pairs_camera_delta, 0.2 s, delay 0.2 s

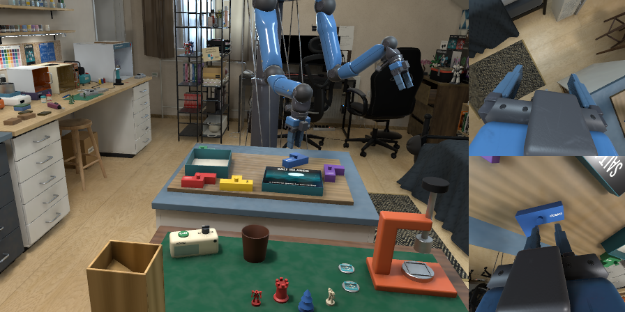R 249 -48 1626, -9 90 43, -83 17 -52, 32. L 841 -344 1909, 35 94 -4, -68 23 -70, 94. Base. Camera 592, 2 -94 -33

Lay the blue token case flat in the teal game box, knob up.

R: position x=+16 y=+14 z=+9 rotation rx=+1.8 ry=-3.6 rz=-0.2 | L: position x=+0 y=+0 z=+0 | base forward=+0 left=+0 turn_left=+0.0
